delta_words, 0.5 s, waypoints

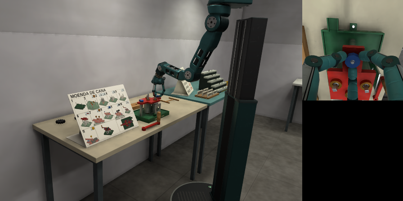R 66 430 1706, 0 100 0, 43 0 -90, 27, tips 0 -22 152, 19 11 153, -19 11 152. Base. Camera 576, 1 27 96, 100 -4 0

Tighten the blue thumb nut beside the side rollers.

R right 0 cw 21 close 20t500521489i474484482m526485483 B500500500
